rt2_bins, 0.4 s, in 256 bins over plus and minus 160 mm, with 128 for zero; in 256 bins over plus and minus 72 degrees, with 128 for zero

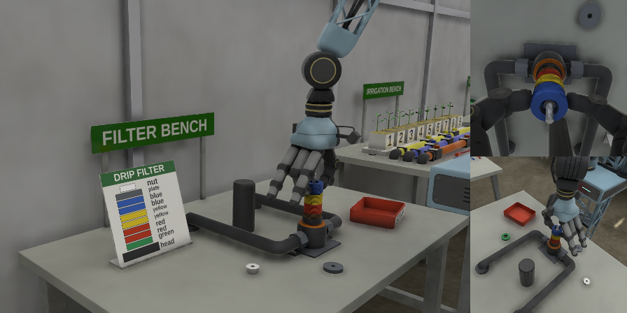R 440 230 137, 1 0 -100, -5 100 0, 37, tips 0 -31 158, 30 118 163, 0 30 160, -30 120 161. Camera -202 1107 448, 70 -68 -21, -69 -72 1

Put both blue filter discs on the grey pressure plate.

0 127 129 163 128 128 128 218 128 128 128 128 121 133 128 128 128 128 120 133
